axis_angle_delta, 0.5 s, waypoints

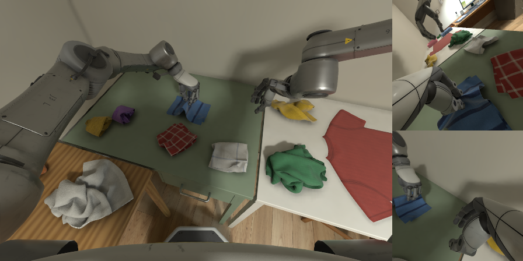R 572 -221 954, 2 26 -97, 100 -9 0, 34, tips 14 25 134, 25 76 135, 7 76 135, -11 76 131. L 712 30 838, 0 0 -100, 32 95 0, 0, tips 17 -41 135, 26 -55 136, 10 -56 137, -11 -51 132. Base. Head 0 53. Camera 131 -1 1394, 59 0 -80, 0 -100 0

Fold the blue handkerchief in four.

right position: 0.0 0.0 0.0; gripper: 3.4; thumb: 0.0 0.0 0.0; index: 0.0 0.1 0.0; middle: 0.0 0.0 0.1; ring: 0.0 -0.1 0.0
left position: 0.9 2.0 7.2; rotation: -0.02 0.03 1.00 10.2; thumb: 0.6 -4.3 -2.3; index: -0.8 2.4 -1.2; middle: -0.4 1.5 -0.8; ring: 0.0 0.0 0.0
base: 0.0 0.0 0.0
head: 0.1 0.0
